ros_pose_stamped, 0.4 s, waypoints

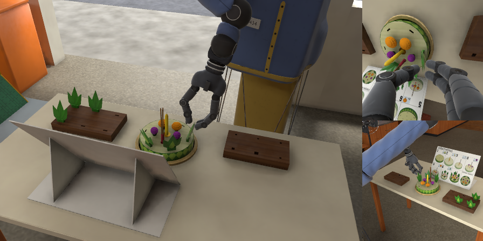R 728 -16 931, 34 -14 -93, -22 95 -22, 12, tips 0 -18 176, 15 17 178, -15 17 178. Base. Camera 1451 359 1542, -69 -41 -60, -52 85 2
pose: {position: {x: 0.7284, y: -0.0159, z: 0.9306}, orientation: {x: -0.126, y: 0.974, z: -0.094, w: 0.162}}
gripper: {position: 0.0125}
thumb: {thumb_x: 0.0000, thumb_y: -0.0184, thumb_z: 0.1763}
index: {index_x: 0.0152, index_y: 0.0166, index_z: 0.1782}
middle: {middle_x: -0.0152, middle_y: 0.0166, middle_z: 0.1784}
base: {forward: 0.0000, left: 0.0000, turn_left: 0.000}

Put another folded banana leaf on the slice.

pose: {position: {x: 0.7278, y: -0.0579, z: 0.9663}, orientation: {x: -0.219, y: 0.957, z: -0.081, w: 0.172}}
gripper: {position: 0.0122}
thumb: {thumb_x: 0.0000, thumb_y: -0.0178, thumb_z: 0.1763}
index: {index_x: 0.0152, index_y: 0.0167, index_z: 0.1782}
middle: {middle_x: -0.0152, middle_y: 0.0164, middle_z: 0.1785}
base: {forward: 0.0000, left: -0.0001, turn_left: -0.001}
